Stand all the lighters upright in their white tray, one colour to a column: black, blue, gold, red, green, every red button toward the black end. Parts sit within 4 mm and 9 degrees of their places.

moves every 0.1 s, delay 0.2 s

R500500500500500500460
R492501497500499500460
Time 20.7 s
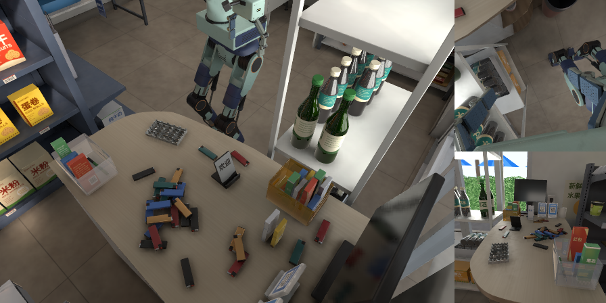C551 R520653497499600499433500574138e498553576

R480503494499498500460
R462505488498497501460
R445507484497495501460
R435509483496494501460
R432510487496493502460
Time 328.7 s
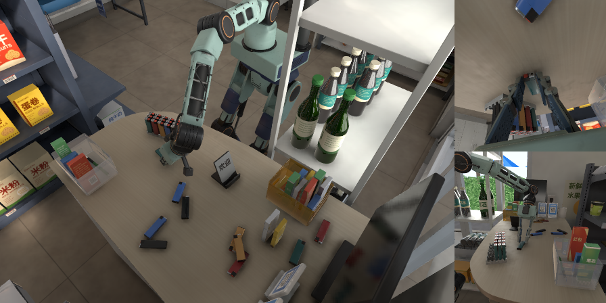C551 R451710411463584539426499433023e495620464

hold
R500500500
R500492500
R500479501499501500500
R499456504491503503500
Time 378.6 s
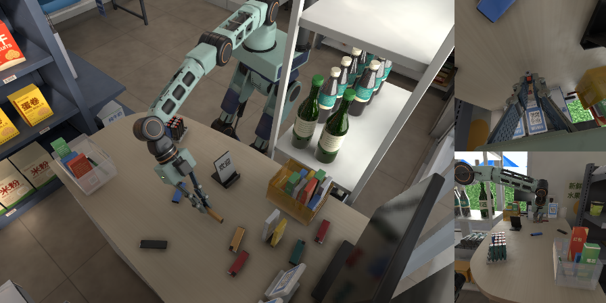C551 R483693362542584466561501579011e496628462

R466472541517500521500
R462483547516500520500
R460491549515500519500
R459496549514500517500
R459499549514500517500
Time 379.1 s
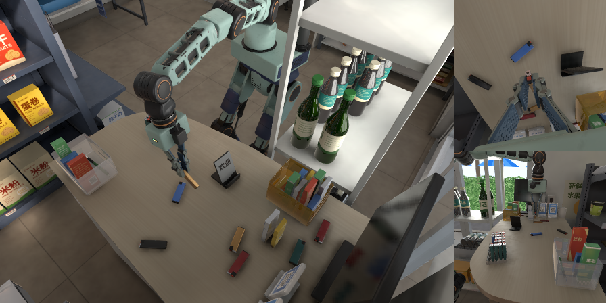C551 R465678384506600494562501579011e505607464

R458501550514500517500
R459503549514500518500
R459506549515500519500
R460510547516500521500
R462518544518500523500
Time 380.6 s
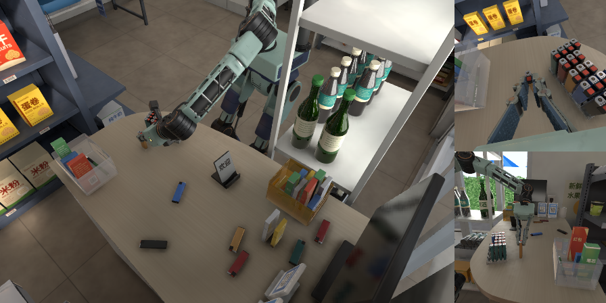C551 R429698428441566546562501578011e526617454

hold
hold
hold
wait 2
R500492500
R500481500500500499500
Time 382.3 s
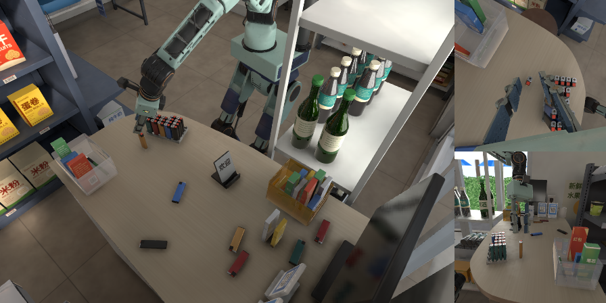C551 R427683429462592514486480597040e509583478

R497501502495466487500
R497504502494468490500
R498514501494476493500
R499522501496484495500
R500521500498492497500
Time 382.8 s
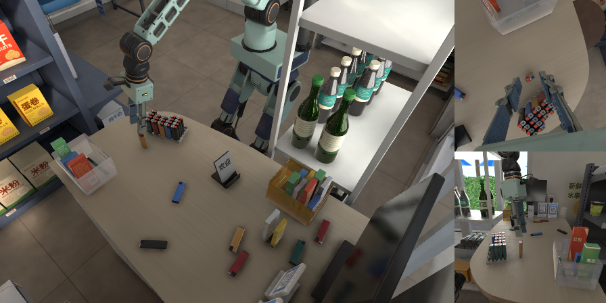C551 R426684430483598489429495570040e493578493

R500514500499497499474
hold
R500501500
hold
hold
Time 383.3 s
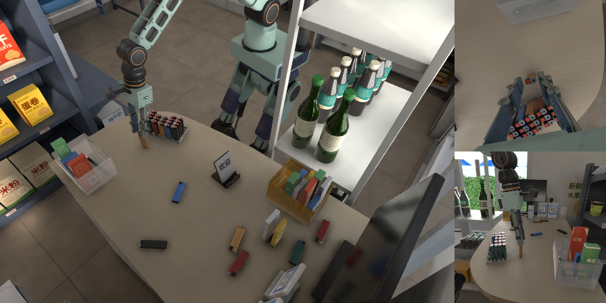C551 R426692431488598485421500562022e489581494

hold
hold
R500500500500500500490
hold
hold
hold
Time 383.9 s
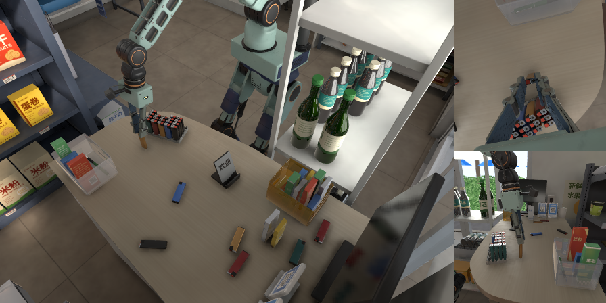C551 R426692430488598485421500562020e489581494

hold
R500490500
R501478501501500501500
R504458504503499505500
R509444509505498508500
R520445523505496510500
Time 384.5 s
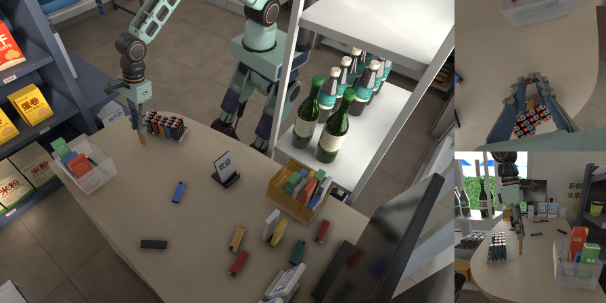C551 R426682431485598486421496561020e493576496

R529459537505494511500
R536479548501492507500
R538496552497491502500
R532513547493489497500
R525525536490489494500
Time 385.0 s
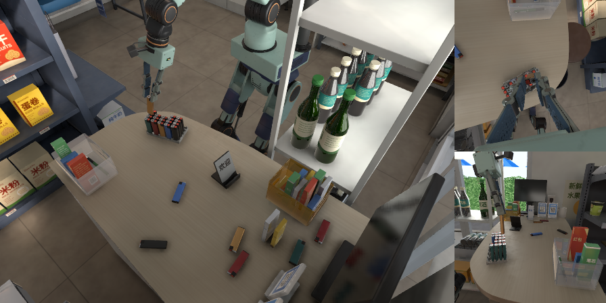C551 R443665451471595485416483551021e516556516

R514533522490490493500
R505536511491492494500
R499535499493495496500
R496530490495497497500
R496520488
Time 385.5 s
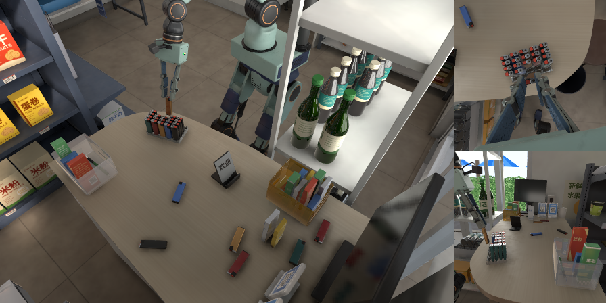C551 R450682461484592465408498538021e510556525

R496510491
hold
R500500499
R500500500
hold
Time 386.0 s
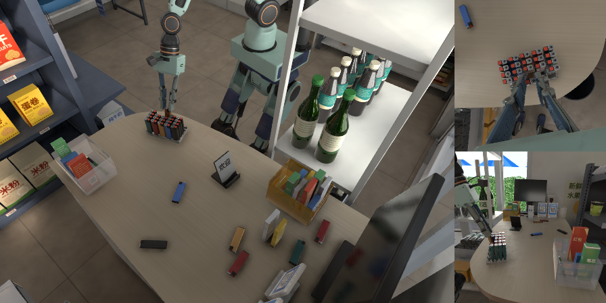C551 R448687458486592464407500537021e503559522

R500500500500499500500
R500501500
R500503501
R500504502
R501504502
R500503499502499499500
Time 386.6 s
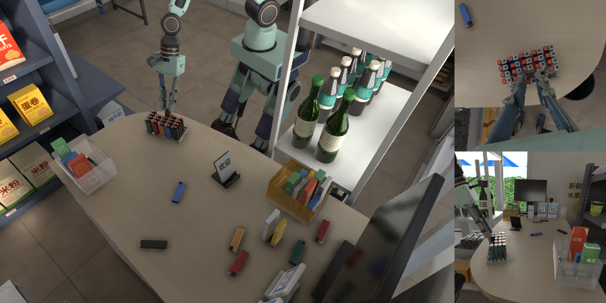C551 R448688458486592463407500536021e502560522

R498503497504499498500
R498503496506500498500
R499503496506501499500
R499502495506500499500
R498502495506500498500
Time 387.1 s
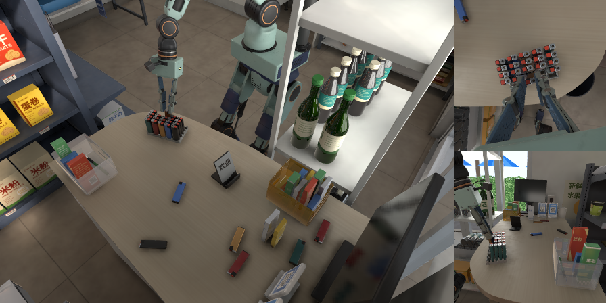C551 R448690456489595470407500536021e502561516

R498503496505500498500
R499502497504500499500
hold
hold
R500501500500500500510
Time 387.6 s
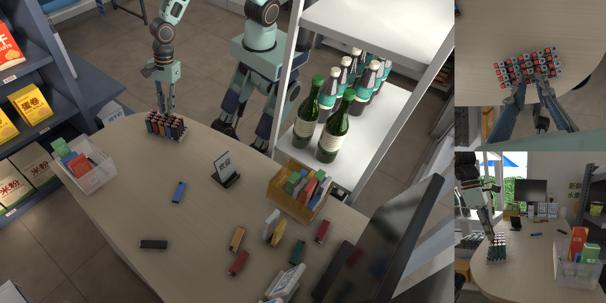C551 R447691455492597478407500536021e502563511

R500501500500500500508
hold
hold
hold
R501497499
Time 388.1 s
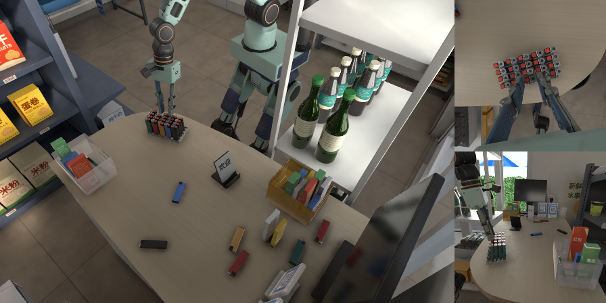C551 R447690455492597478407500536028e502563511

R501491499
R500474500
R499454500500500500503
R500445500
R500448500
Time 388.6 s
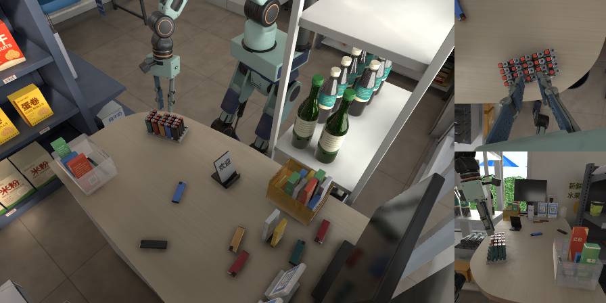C551 R447679455492597478407500536031e507560515

R500463500
R500484500
hold
hold
hold
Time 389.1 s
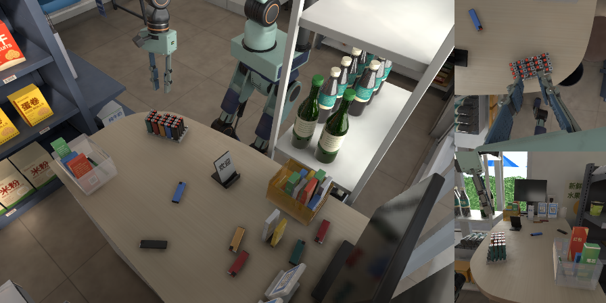C551 R447663455492597479407500536032e513556519

hold
R502501499501499499500
R505503496502499498500
R508505493503499498500
R511506491504498498500e493504494
R513507490505497497500e490505494
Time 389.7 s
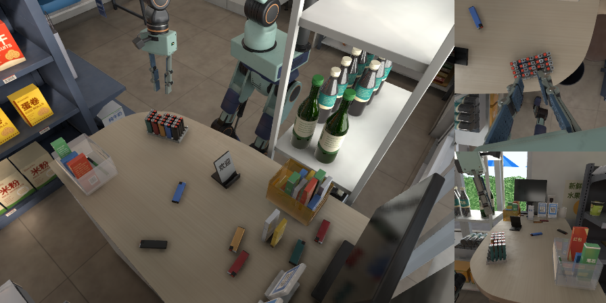C551 R448664454494598480406501535032e512557517

R514508489506497497500e488507492
R516508487508497497500e486508491
R517507486508498497500e484509491
R517506486508498498500e483510491
R516504484508498499500e481512491
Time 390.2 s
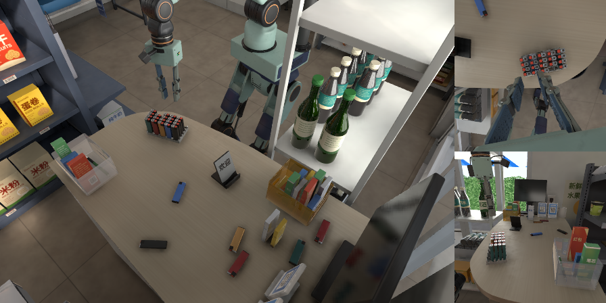C551 R456668447500600492405502530032e505561513

R514501482507499500500e479513492
R511497481505501501500e478514494
R508492481504502502500e478515495
R504488480503504503500e477517496
R500484479501506504500e476517498
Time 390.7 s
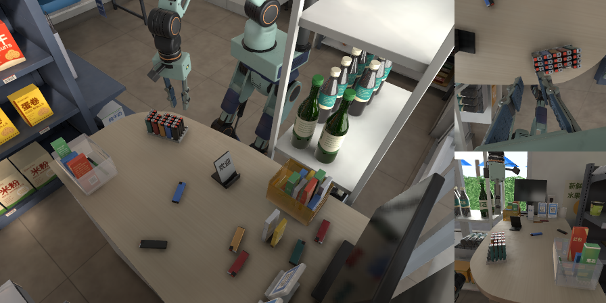C551 R464668438500600505405498530032e494568509

R495479479499508505500e476517500
R490474481496511505500e476518502
R485471483495513505500e476519505
R480468487494515505500e477518505
R476466490492518504500e478517507
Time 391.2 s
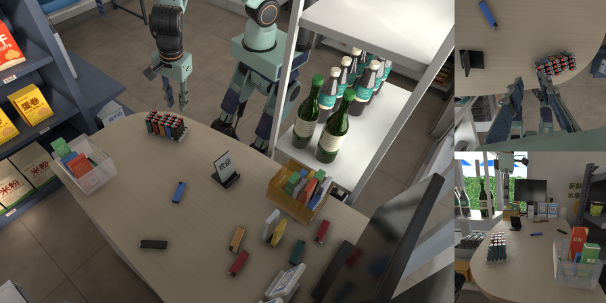C551 R461657427492600505411491544032e481578509

R472466495491519503500e479518509
R469466501491520503500e480518510
R469469506492521502500e483516510
R468471510492521501500e484515509
R469475512493520500500e487514509
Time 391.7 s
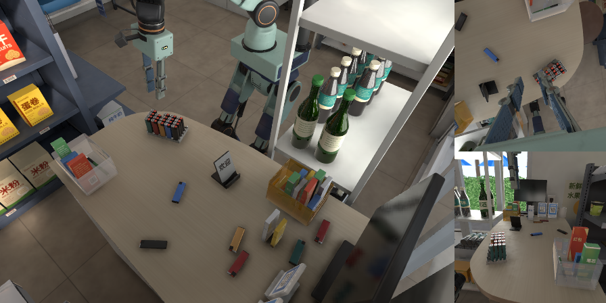C551 R446638424485599494433494574032e470588514

R471479514493519499500e488512508
R474483515494517499500e490510509
R477486516495515499500e491509508
R482490513497512499500e494507506
R486493510498509499500e496505504
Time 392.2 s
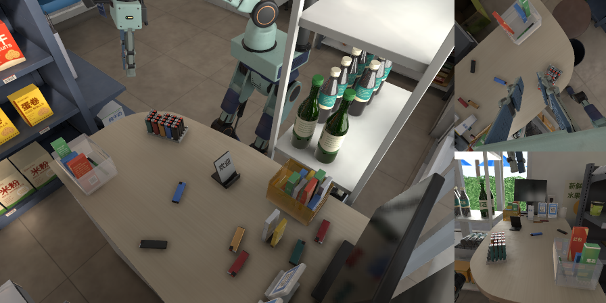C551 R431625432482597486464507593032e463594520

R491495507498506499500e497504503
R496498504
hold
hold
hold
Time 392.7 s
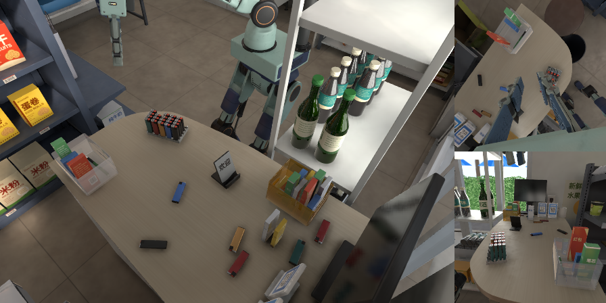C551 R425622437483597484476511596032e462596521

hold
B503501500
B513504500
B528507500
B542511500
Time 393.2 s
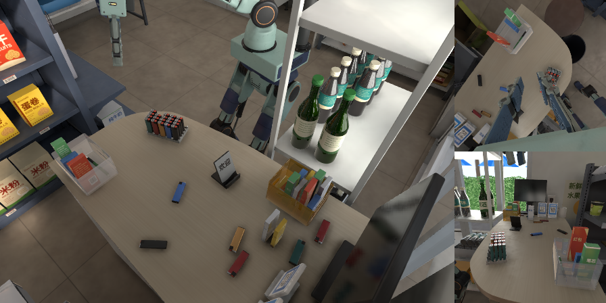C551 R425622435482597484476511596032e461596519

B551513500
B553514500
B549513501
B539511501
B525507500
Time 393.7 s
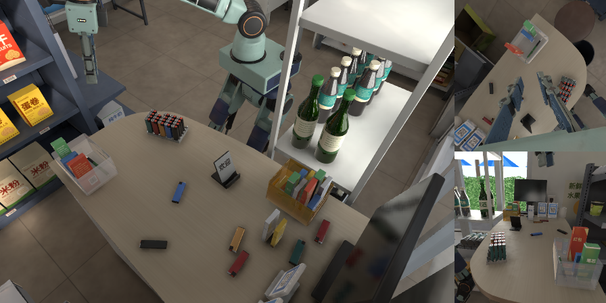C551 R409622412482597484476511596032e446596497

hold
B500500505
B498499516
B499500527
B500500537
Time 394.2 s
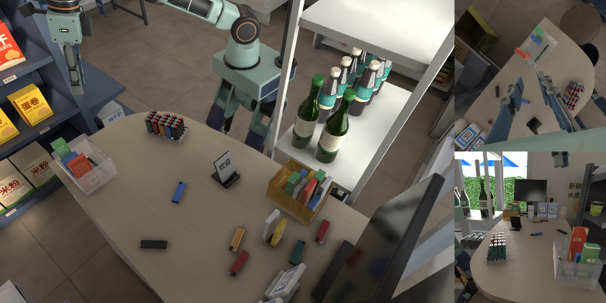C551 R408622405483597484474511596032e443596489

B501500547
B501500555
B501500563
B500500569
B500500573
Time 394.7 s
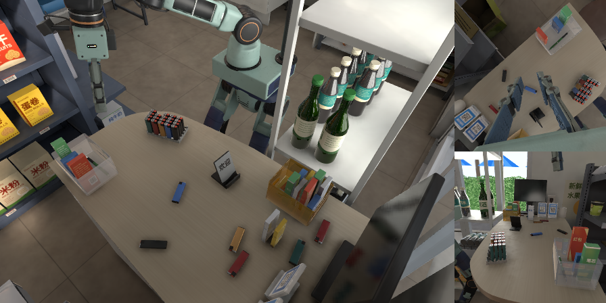C551 R431622384486597481456511589032e450596474

B500500577
B500500578
B500500578
B500500576
B500500573
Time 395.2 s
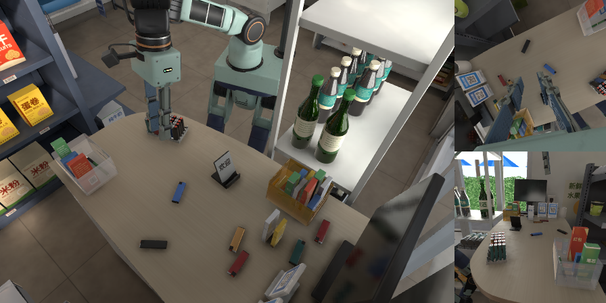C551 R473622363492597478432511573032e465596455

B500500567
B500500561
B500500554
B500500545
R500500500500500500500 B500500535
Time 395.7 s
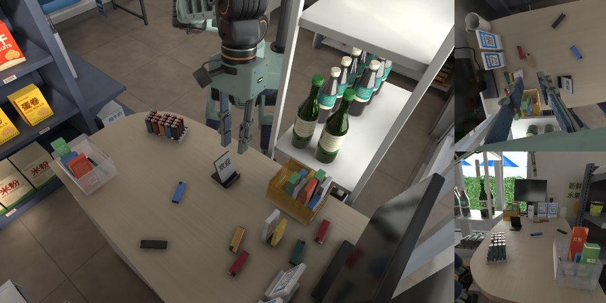C551 R513622355497597477416511554032e482596442

B500500524
B500500513
hold
hold
R505507497500500500500e502498500 B500500500
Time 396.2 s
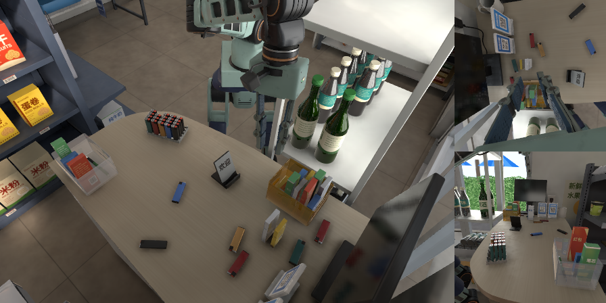C551 R526622355499597477412510547032e488596439

R511515494e504498500
R519524491499500501500e505504495
R523530488499501501500e508511489
R525535486e510514487
R526535486e512515487
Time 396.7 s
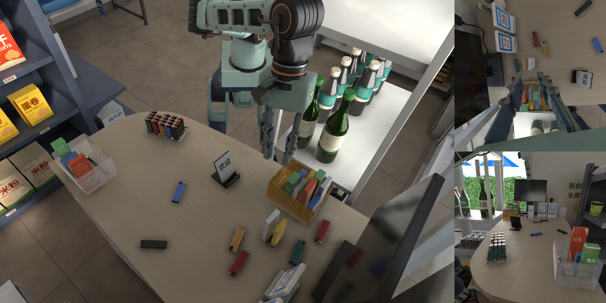C551 R533632351498597476413510547032e491598436

R524534487499501501500e513516487
R523535488e513517487
R525537487e514518487
R523536487500500500500e517517487
R521537488501500501500e519518488
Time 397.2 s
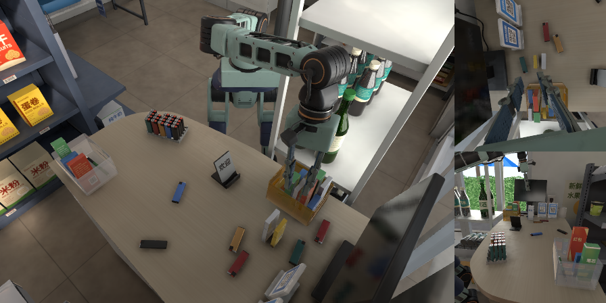C551 R546652343496597476413509548032e499607429

R520539489501500501500e519520488
R515540490503500501500e519521490
R510541492504500501500e519523490
R506543494504500501500
R503544496504500501500
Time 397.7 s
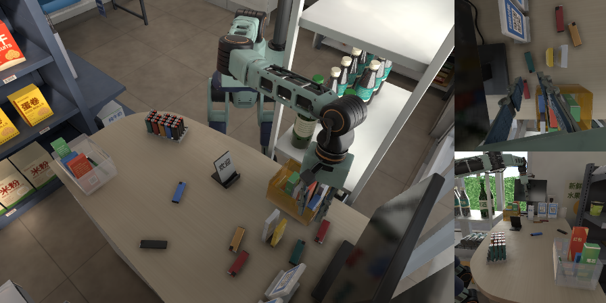C551 R556673337495598481413505549032e510618422

R502544498504500500500
R502543498504500500500
R500530499e506518496
R501517500501500501500
R499507500
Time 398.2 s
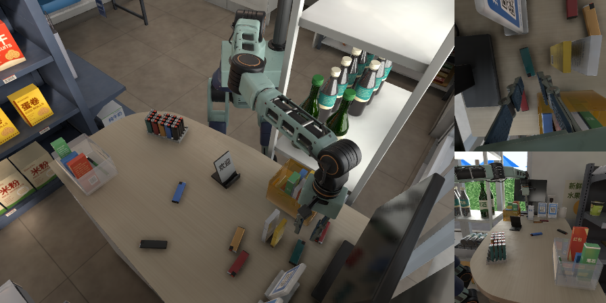C551 R557696335494599488413500549032e517630419

hold
R500500500
hold
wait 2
R500501500500500499500
R500503499
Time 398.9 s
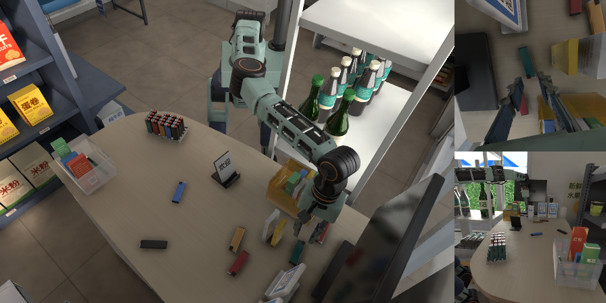C551 R557698335493599489413499549032e517631419

R500505499500500499500
R500506499500499498500
R499506499
R500506500
R501506500
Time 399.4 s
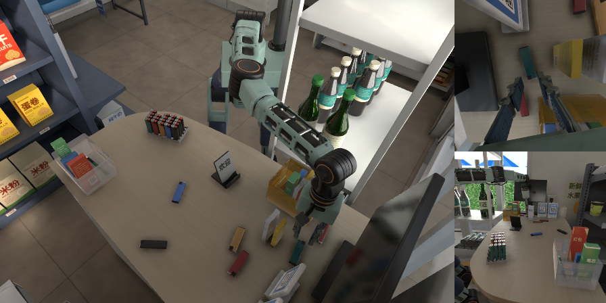C551 R556700335496599489413502549032e516632419

R500505500
R500505500
R500506500
R500506500
R500506500
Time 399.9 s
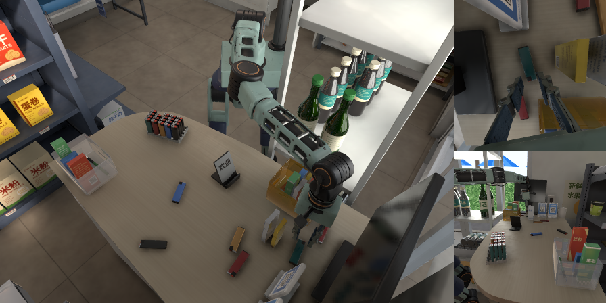C551 R557703335496599489413502549032e516634419

R500505500
R500505500
R500506500
R500506500
R500506500
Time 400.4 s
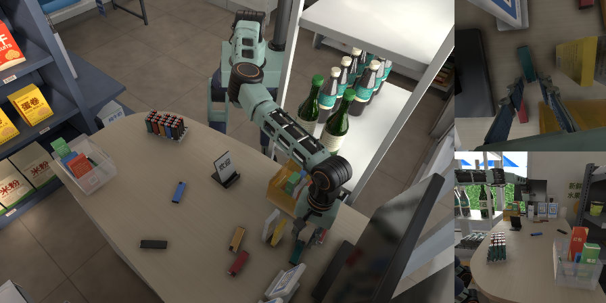C551 R557706335496599489413502549032e516635419

R500506500
R500506500
R500505500
R500505500
R500504500
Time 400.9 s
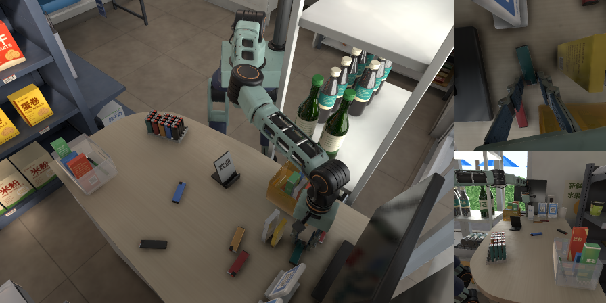C551 R557709335496599489413502549032e516636419

R500500500
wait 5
R500500500500500500482
hold
hold
hold
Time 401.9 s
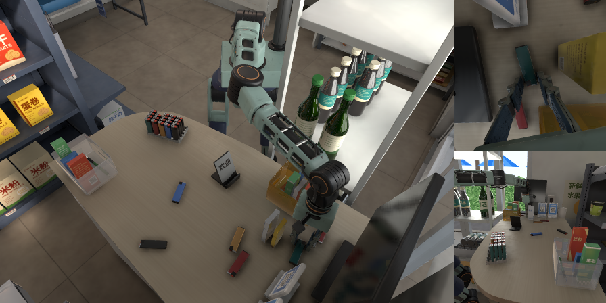C551 R557710335496599489413502549029e516637419

hold
hold
hold
hold
R500492500
R500481500
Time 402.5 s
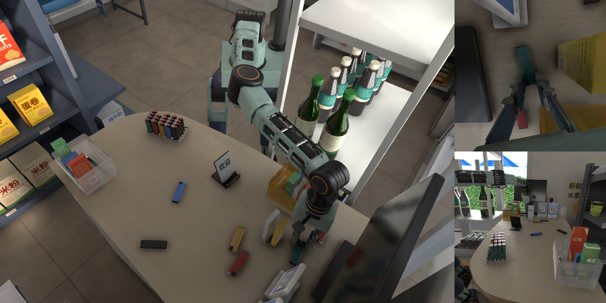C551 R557710335496599489413502548022e516637419

R500467500499500500500
R500458500
R500452500499500499500e499479503
R500452501498500499500
R497452500496500500500
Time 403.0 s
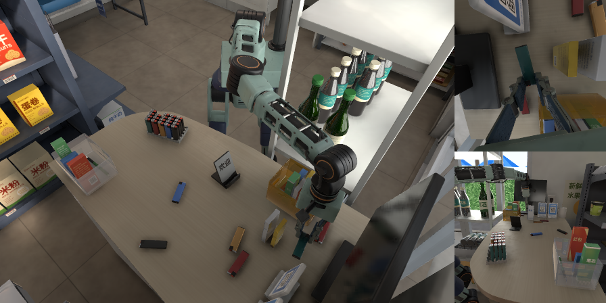C551 R557691335496599487413503548022e515627420

R496453500495500500500
R494454501495500499500e487477508
R490455503495500498500e482479509
R480462509495500499500e471480512
R471471516497500499500
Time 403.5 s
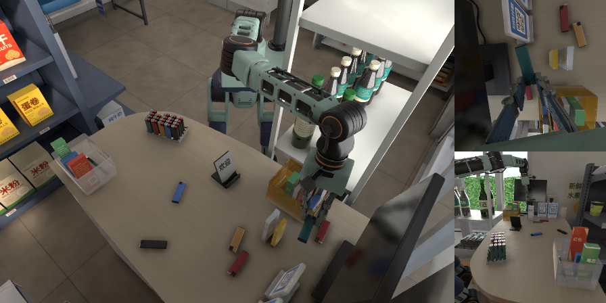C551 R554666336498597478413509548022e508614424

R464483521499499499500
R461493524e455492520
R459500525501499500500e457496520
R458505524502499501500e461500520
R458509520503498501500e466503519
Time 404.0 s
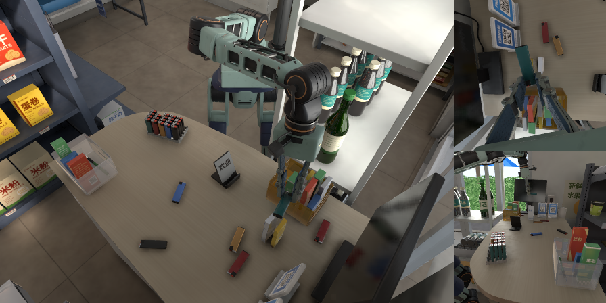C551 R535657348498596474412511546022e484607435

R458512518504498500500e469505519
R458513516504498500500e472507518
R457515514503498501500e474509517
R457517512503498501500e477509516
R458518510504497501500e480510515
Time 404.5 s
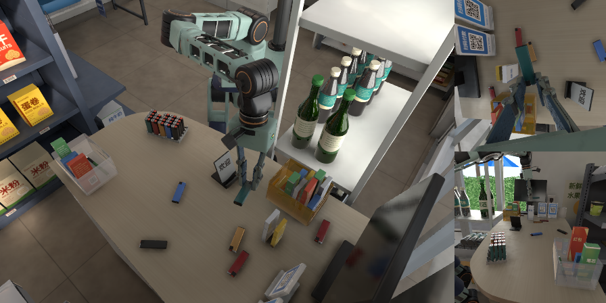C551 R511664358498598478410508543022e467610446

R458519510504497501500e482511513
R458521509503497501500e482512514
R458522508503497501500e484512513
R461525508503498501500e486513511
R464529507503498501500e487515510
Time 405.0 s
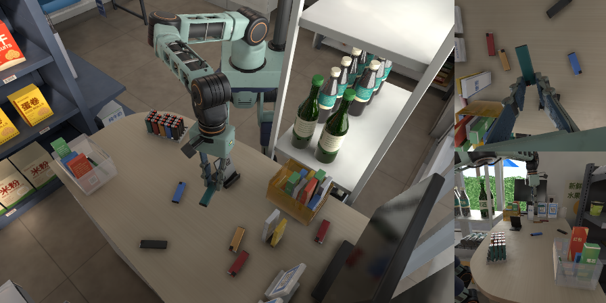C551 R488675363498599485408504539022e456616454

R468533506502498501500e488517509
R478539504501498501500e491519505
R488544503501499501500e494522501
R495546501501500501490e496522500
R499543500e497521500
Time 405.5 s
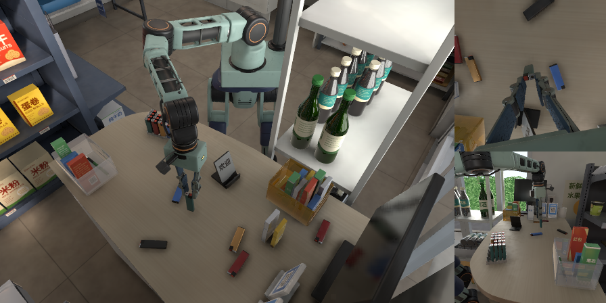C551 R474695366497599489407501536021e451626458

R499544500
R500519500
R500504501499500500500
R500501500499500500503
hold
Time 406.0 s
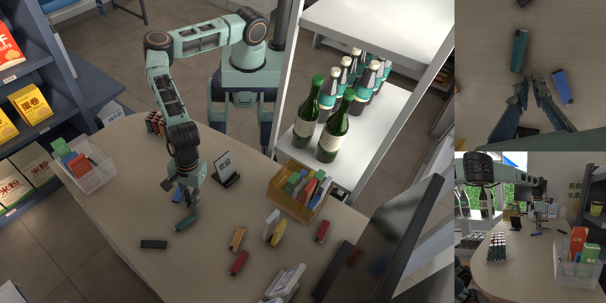C551 R473709366497599489407501536011e450633458

R500499500
R500500500
R500498500500500500520
R500491500
R498485494502505499500
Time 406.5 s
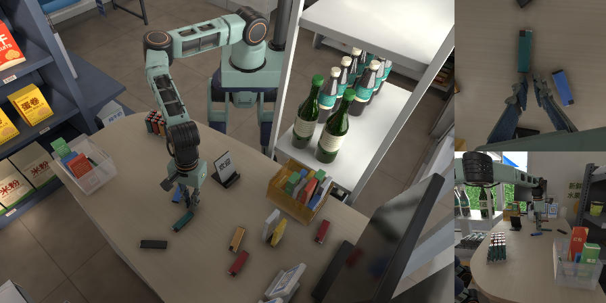C551 R473709366497599489407501536020e450633458

R491487480505515498500
R488493469507522497500e530503463
R489499470507522498500e534508461
R492504479505516499500
R495507490502508501500
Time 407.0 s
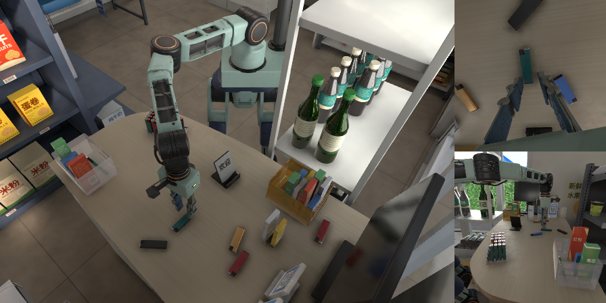C551 R469703356499600498420501560034e461632444

R498507497
hold
R500501500499500500500
hold
hold
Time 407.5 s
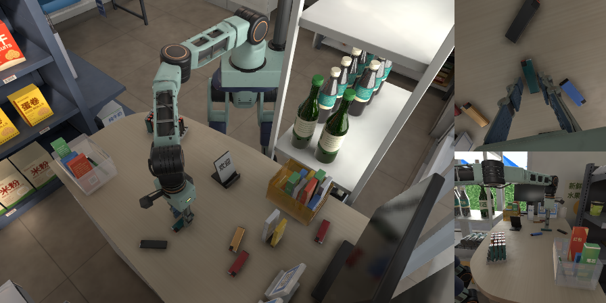C551 R468706353499600500424499565034e465634441

R500504500500501500500
R499507500
R499508500500501500500
R500508500
R500508500
